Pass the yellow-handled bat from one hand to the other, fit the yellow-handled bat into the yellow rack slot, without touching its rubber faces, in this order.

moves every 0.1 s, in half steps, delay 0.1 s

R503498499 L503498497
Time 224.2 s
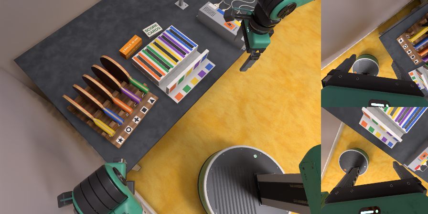C570 R568633350499600500498500600110e656554372 L475642246500600499498501600110e532625182

R503502499 L503502499
R503516497e495518502 L503516499e500516504
R501532496e495536502 L501532498e501534503
R501546498e495548502 L501546496e499546502
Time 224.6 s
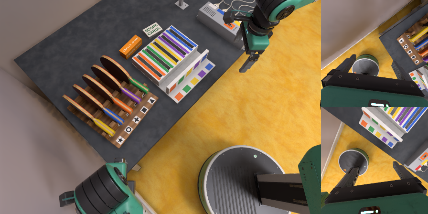C570 R568636350499600500498500600110e656555372 L475645246500600499498501600110e532626182

R501552498e494548504 L501552498e502550501
R503550499e494548504 L503550499e501548503
R503546499e494546504 L503546497e501546503
R503540499e497544503 L503540497e501542503
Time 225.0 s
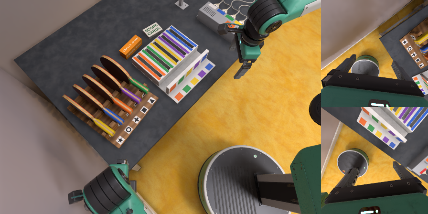C570 R568647350500600500498500600110e655565372 L474656246500600499498501600110e532637182

R503532497e497542501 L503534497e500536504
R503518497e501532498 L503518499e500524506
L503504499
hold
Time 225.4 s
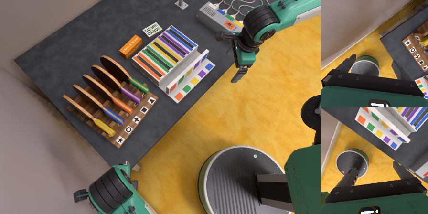C570 R568653350499600500498500600110e656573372 L475662246500600499498501600110e532645182

hold
R501500498
hold
L502506507499500502489
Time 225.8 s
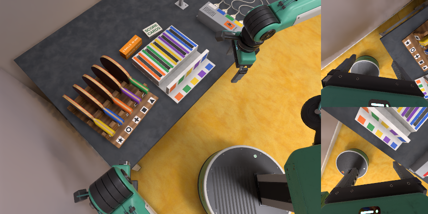C570 R568653350500600500498500600110e656573372 L475662246500600499498501600110e532645182

L503516520497502503500e501488509
L498526532493508508479e499476513
L488534530485514516500e499472519
L478536524481520521489
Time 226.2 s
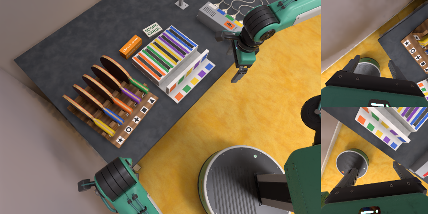C570 R568653350500600500498500600110e656574372 L474667250496600495502505600088e532643184

L474530516480522524500
L474524511480522524489
L473518509480522524500
L473514509480522522489
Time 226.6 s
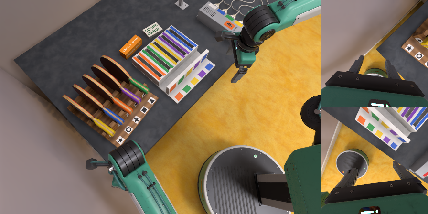C570 R568653350500600500498500600110e656574372 L468673254478596481515522596066e533640188

L474510507480522522500
L476506508480522524500
L477504510480522524500
L479502511480522522500
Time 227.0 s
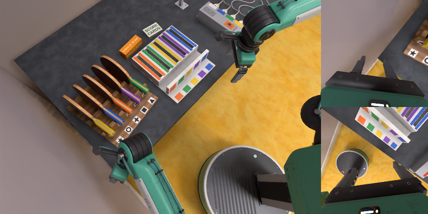C570 R568653350500600500498500600110e656574372 L462676256458587472525540588055e533640191

L479498511480522522500
L480496513480524524500
L483494515480524524500
L486494518480522522500
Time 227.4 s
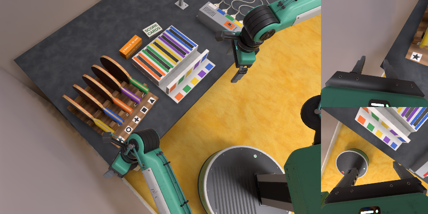C570 R568653350500600500498500600110e656574372 L457676258442575469530555578055e534639193

L488492519480522522500e502492512
L491492522480524522500e500490511
L495490524480524522500
L499490525480522522500
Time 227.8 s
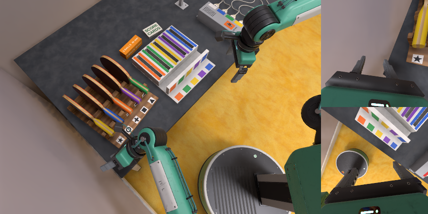C570 R568653350500600500498500600110e655573372 L454675264424558471532573561055e534638194

L504488529480522522500
L507492531480524522500
L509494532480524522500
L513494533480522522500
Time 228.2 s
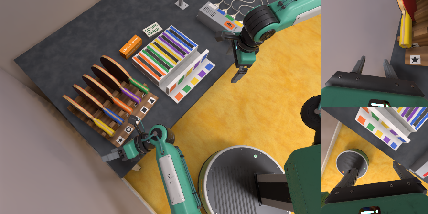C570 R568653350500600500498500600110e656574372 L454673270411540477527586544055e534637195

L518494535479522520500
L522498537479524520500
L524502537479524522500
L528506539479522522500e506498517
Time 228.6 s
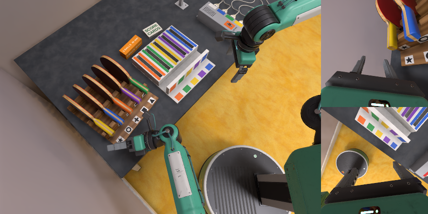C570 R568653350500600500498500600110e655574372 L457673278403523488519595525055e535637197

L531512542480522522500e508496523
L531520540481522521500e508506524
L532528538479522520500e507532516
L524532531483518517500e507550505
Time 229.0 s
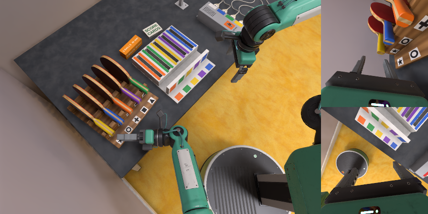C570 R568653350500600500498500600110e655573372 L463676287400506502507599508055e536636201

L514526518489512511500e506544502
L506518507494506504500e504528501
hold
hold
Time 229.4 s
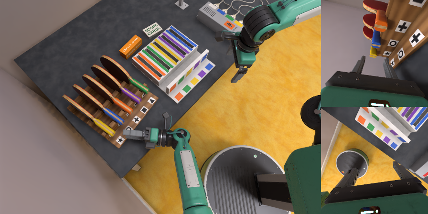C570 R568653350500600500498500600110e655574372 L466682291400501510501600500055e537644201

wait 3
L503496497
L504496495
hold
hold
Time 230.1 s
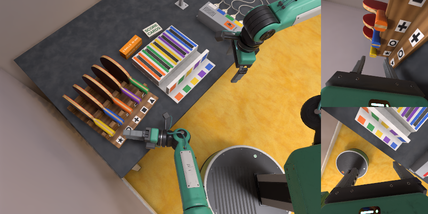C570 R568653350500600500498500600110e655574372 L466682291400501510501600500055e536644201

hold
L492494499
L480492501501500503500
L467490502
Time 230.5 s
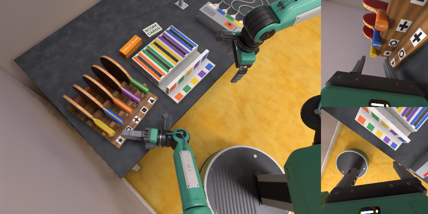C570 R568653350500600500498500600110e655574372 L464681291400500510500600500055e536644201

L459492501
L454494501
L456496502e509526514
L470496501499500502500e508526512
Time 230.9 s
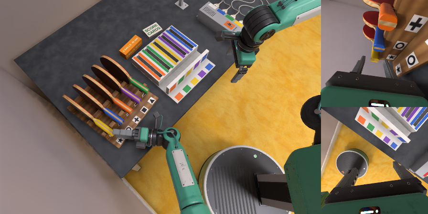C570 R568653350500600500498500600110e655574372 L455680292400500509500600501055e537646203

L482498497
L492498499
hold
hold
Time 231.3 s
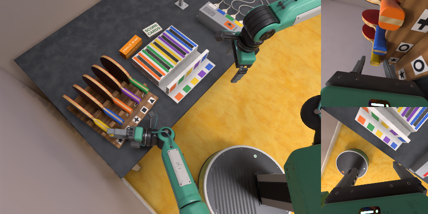C570 R568653350500600500498500600110e656574372 L451680292400499509499600500055e539649205

L503496497500500500460
L503496497500500500460
L503496497500500500460
L501498498500500500472
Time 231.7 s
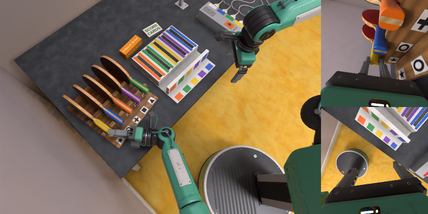C570 R568653350500600500498500600110e656574372 L451680292400499509499600500027e539649205

hold
hold
hold
R485488494500506500495 L503484499
R464478488500512500487 L503466499
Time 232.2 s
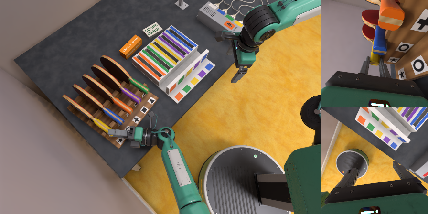C570 R567653350500600500498500600107e656574372 L451680292400499509499600500027e539649205

R441466481500518500500 L501434496
R424458479500524500491e418468496 L501410496503500503500
R419452477500526500500e413460485 L501394498
R417452476502526501491e415464482 L501392498
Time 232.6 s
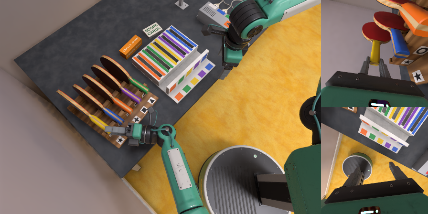C570 R553645346500600500513500599088e643569372 L451666292400500509500600500027e537642202

R417452476501526503500e415484492 L503392499501504503500
R417452476499526502491e415496497 L507394503501506503500
R416452478499528502500e416500495 L520396510503508503500
R416452478499528502491e416498489 L538406519503510503500
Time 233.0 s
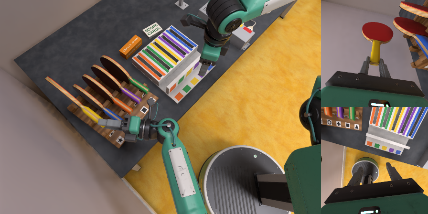C570 R537637342500600501529499596070e625564369 L452647292401500512500600499027e535629198

R417452476499526502500e414504490 L560428532501510503500
R417452476501526503494e414510490 L578452541501508503500
R418452479501526503500e414510483 L589474548503508503500e510482523
R416452478500526500500e412512478 L592488549503510503500e509490527
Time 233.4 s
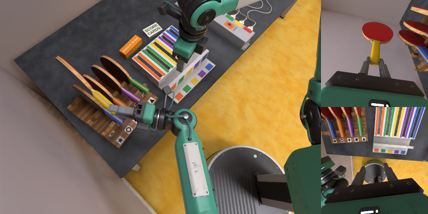C570 R516626336500600501550499587055e608565367 L465632300402500519500600500027e535620197

R417452476500526500500e410520478 L592494549502510501500e510496530
R415458475499526502500e410518471 L591494548502510501500e512498535
R417474476501526503500e414518466 L591494548501510503500e513500537
R423490478501524503500e418524468 L584496544501508503500e514502536
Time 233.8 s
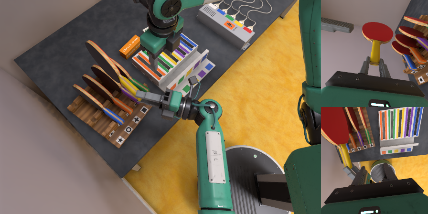C570 R500618332500600500564500577055e590567361 L482631310403500525500600500027e537618203

R450510485499518502500e441530486 L562496533502506501500e512502530
R479520494499510502500e470522499 L539496520502504501500
R497514497e488512504 L520496508
R503502497502502501500
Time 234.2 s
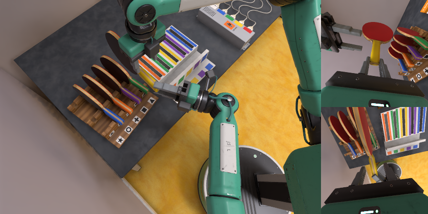C570 R488620329500600500574500568055e578572358 L496631318405500530500600500027e540617209

R503498497
hold
hold
hold
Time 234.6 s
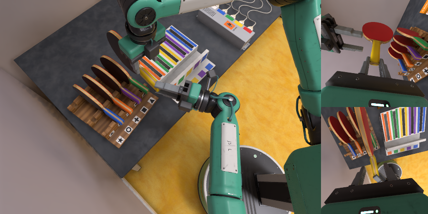C570 R488620329500600501574500567055e578572358 L496631318405500530500600500027e540617209

R505496498 L503496499503500503500
R505494498
R505494498
hold
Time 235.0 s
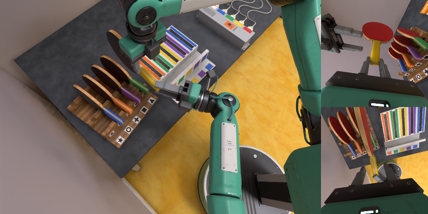C570 R489620329500600501574500567055e578572358 L496631318405499530499600501027e540617209

hold
R500510496
R497522497500498500500
R495538496
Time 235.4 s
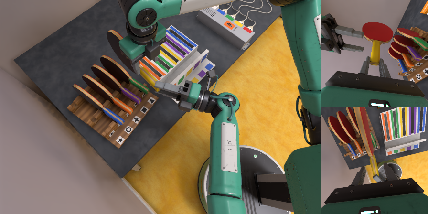C570 R489620329500600501574500567055e578572358 L496631318405499530499600501027e540617209

R495548496502498501500
R497554497502498501500
R499548497
R501536498 L503496497
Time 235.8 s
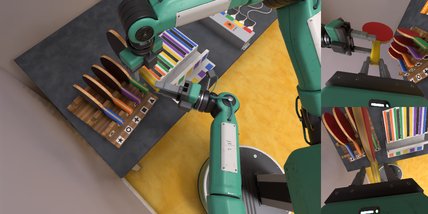C570 R487632329500600501573499568055e576575359 L496631318405499530499600501027e540617209

R503522499
hold
R503500497
hold
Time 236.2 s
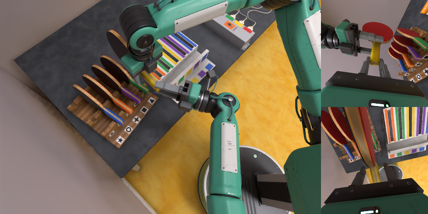C570 R487636329500600501573499568055e576577360 L496631318405499530499600501027e540617209

R503496497500500500460
R503496499500500500460
R501496498500500500460
R501498498500500500477
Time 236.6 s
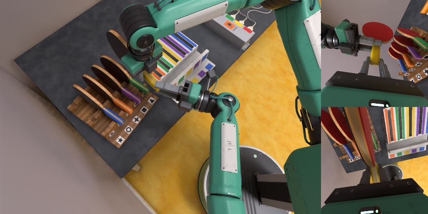C570 R487636329500600501573499568023e576577360 L496631318405499530499600501027e540617209

hold
R503498497
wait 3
L503496499500502500533
hold
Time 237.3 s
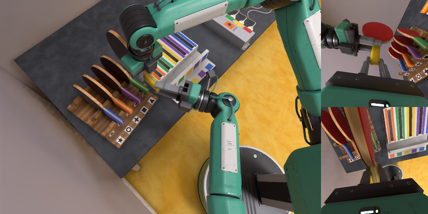C570 R487636329500600501573499568023e576577360 L496631318405499530500600501027e540617209

hold
hold
hold
hold
L523498490
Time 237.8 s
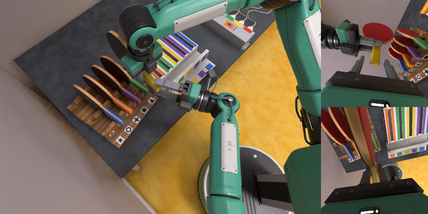C570 R487637329500600501573499568023e576577360 L496631318405500530500600501060e540617209

L557498480
R507494505 L577496474
R518494515 L572496477
R534500535501498503500 L550496483e502492501
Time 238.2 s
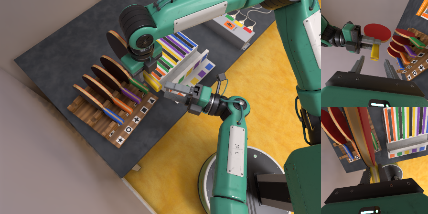C570 R487636329500600501573499568023e576577360 L506631315405500531500600500060e539617208

R553508557
R564516572500498500500 L506498496
R566526573500498500500
R564536568500496500500
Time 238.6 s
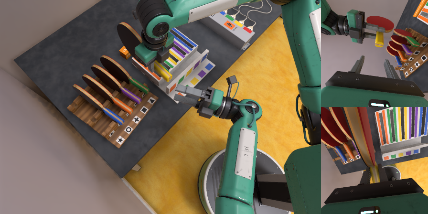C570 R497638341499600501572500569023e587581370 L512631313405499531500600500060e539615207

R562542565
R560546566500496500500
R560546566 L503496499
R558548566502498501500
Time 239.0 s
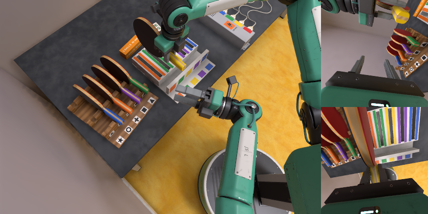C570 R510648356499600500570501571023e601592382 L512631313405500530500600500060e539615207

R559548564502498501500e557588542
R553552557500496500500
R544560547
R529554531
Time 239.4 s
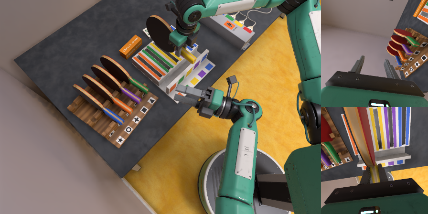C570 R522659370499600499569501572023e613610392 L512631313405500530500600500060e539615207

R516540515
R507520503
hold
hold
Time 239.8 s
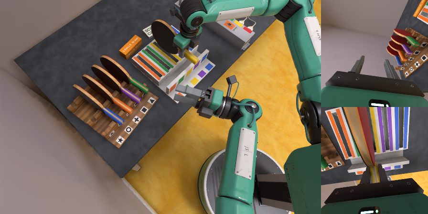C570 R526669375499600499569501573023e617620394 L512631313405500530500600500060e539615207

R501496498
hold
hold
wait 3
R507502498
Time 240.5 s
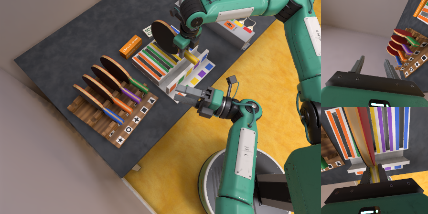C570 R525669374499600500569501573023e617620394 L512631313405500530500600500060e539615207

R513510499501500503500
R512524498
R505534498
R501540498
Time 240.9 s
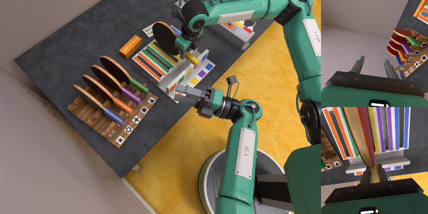C570 R527672375498600500569501573023e619624394 L512631313405500530500600500060e539615207

R501540498
R503540499499498502500
R503538499
R501526498
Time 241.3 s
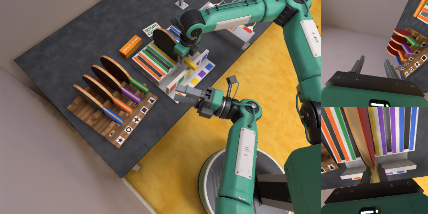C570 R527680375499600500569501573023e619626394 L512631313405500530500600500060e539615207

R501514496
R501504496
hold
hold
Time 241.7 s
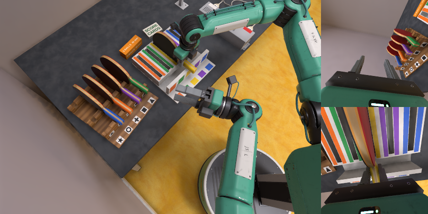C570 R527686375499600500569501573023e619626394 L512631313405500530500600500060e539615207

R501496498499500502533
hold
hold
hold
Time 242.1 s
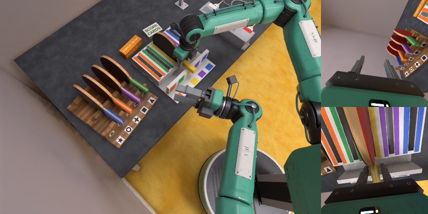C570 R527686375498600500569502573048e619626394 L512631313405500530500600500060e539615207

R503494499
R504480500
R504462500
R505438498
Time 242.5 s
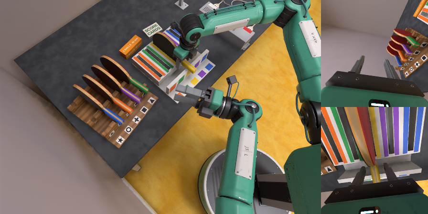C570 R527684375498600499569502573056e619627394 L512631313405500530500600500060e539615207

R503422497
R503414499
R504414500
R504416500
